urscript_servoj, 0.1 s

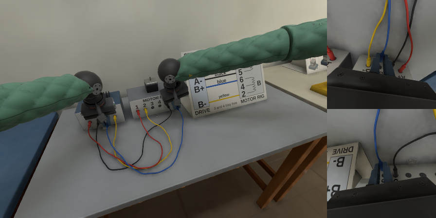R joints 97 6 -104 81 -101 83 -112, 859 165 55, 29 -17 -94, -12 97 -21, 10. L joints 108 64 -117 101 85 -66 45, 818 479 55, 25 3 -97, -12 99 0, 10. Torso joints 605. Camera 314 297 444, 81 -10 -58, -18 -98 -7
servoj([1.6863, 0.1032, -1.8157, 1.4056, -1.7574, 1.4419, -1.9586]) # right
rq_move(231) # right
servoj([1.8825, 1.1124, -2.0497, 1.7561, 1.4796, -1.1592, 0.7778]) # left
rq_move(231) # left
set_torso([0.605])

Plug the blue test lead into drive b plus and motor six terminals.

servoj([1.6850, 0.1018, -1.8158, 1.3988, -1.7565, 1.4413, -1.9628]) # right
rq_move(255) # right
servoj([1.8812, 1.1101, -2.0490, 1.7509, 1.4818, -1.1593, 0.7753]) # left
rq_move(255) # left
